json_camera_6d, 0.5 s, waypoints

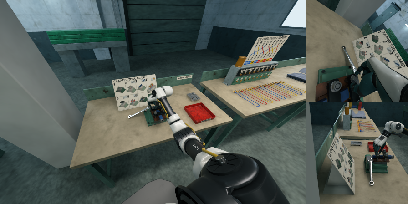R 0 39 843, 8 65 75, -89 -29 35, 16, tips 16 25 124, 16 68 126, 7 43 70, -10 40 61, -22 39 56. Base. Camera 1568, 0 -76 -65
{"arm": {"position": [0.000, 0.039, 0.843], "rotation": [-0.444, 0.700, -0.560, -0.893, -0.288, 0.347], "gripper": 0.016, "thumb": [0.016, 0.025, 0.124], "index": [0.016, 0.068, 0.126], "middle": [0.007, 0.043, 0.070], "ring": [-0.010, 0.040, 0.061], "little": [-0.022, 0.039, 0.056]}, "base": [0.000, 0.000, 0.000]}

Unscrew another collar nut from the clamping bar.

{"arm": {"position": [0.001, 0.038, 0.844], "rotation": [-0.998, -0.038, -0.043, -0.008, -0.645, 0.764], "gripper": 0.015, "thumb": [0.015, 0.026, 0.124], "index": [0.016, 0.068, 0.126], "middle": [0.007, 0.043, 0.074], "ring": [-0.010, 0.041, 0.065], "little": [-0.021, 0.039, 0.059]}, "base": [0.000, 0.000, 0.000]}
